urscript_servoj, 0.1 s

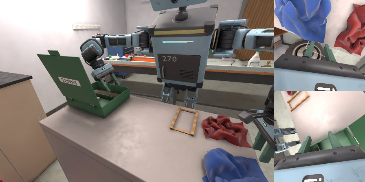R joints 121 68 -103 108 121 -61 -42, 466 -256 149, 0 59 -81, 95 -26 -19, 57. L joints 119 55 -109 90 92 -74 -47, 534 364 60, 0 0 -100, -99 -15 0, 34. Torso joints 419. Base. Camera 943 169 420, -78 -45 -44, -48 88 -5
servoj([2.1084, 1.1908, -1.7924, 1.8839, 2.1103, -1.0605, -0.7372]) # right
rq_move(122) # right
servoj([2.0763, 0.9561, -1.9099, 1.5739, 1.6102, -1.2853, -0.8123]) # left
rq_move(175) # left
set_torso([0.419])
set_base([0.000, 0.000, 0.0000])

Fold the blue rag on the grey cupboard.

servoj([2.0600, 1.1803, -1.7716, 1.8933, 2.1481, -0.9879, -0.8575]) # right
servoj([2.0692, 0.9541, -1.9027, 1.5694, 1.6057, -1.2837, -0.8132]) # left
rq_move(182) # left
set_base([0.000, 0.000, -0.0001])
